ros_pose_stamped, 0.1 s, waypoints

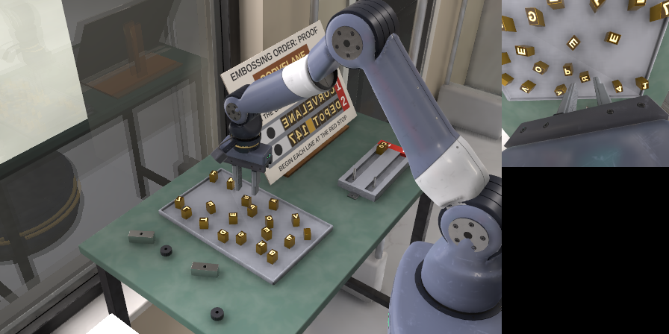R 538 -183 59, 0 0 -100, 99 -14 0, 32. Base. Camera 212 780 874, 25 -76 -60, -95 -30 -2
pose: {position: {x: 0.5381, y: -0.1835, z: 0.0589}, orientation: {x: 0.754, y: 0.656, z: -0.001, w: 0.002}}
gripper: {position: 0.0323}
base: {forward: 0.0000, left: 0.0000, turn_left: 0.000}

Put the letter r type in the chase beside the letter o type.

pose: {position: {x: 0.5379, y: -0.1839, z: 0.0553}, orientation: {x: 0.755, y: 0.656, z: 0.001, w: 0.002}}
base: {forward: 0.0004, left: 0.0000, turn_left: 0.000}
